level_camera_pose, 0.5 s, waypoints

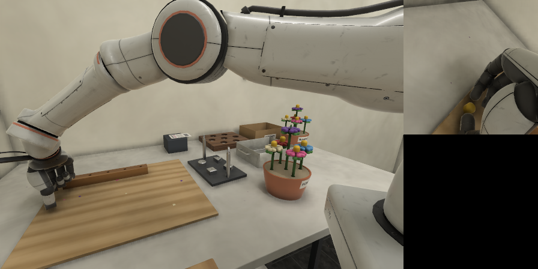R -477 355 500, 0 100 0, -65 0 76, 13, tips 24 42 155, 25 91 156, 9 62 105, -14 57 94, -30 56 85. Base. Camera 365, 0 27 96, 100 1 0
R381589375500600500435500576013t500500500i500500500m500500500r500500500l500500500 B500500500

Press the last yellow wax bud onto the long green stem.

R381589375500600500435500576005t500505500i500493500r500500499l501500499
